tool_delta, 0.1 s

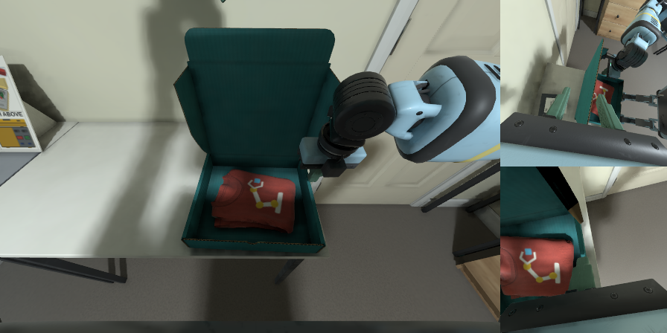R 158 328 256, 0 99 16, 100 0 1, 0. L -40 11 386, 57 82 0, -1 1 -100, 49. Base. Head 0 49. Camera 423, 0 75 66, 100 0 0

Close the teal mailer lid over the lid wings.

R500500503 L500500500 B500500500
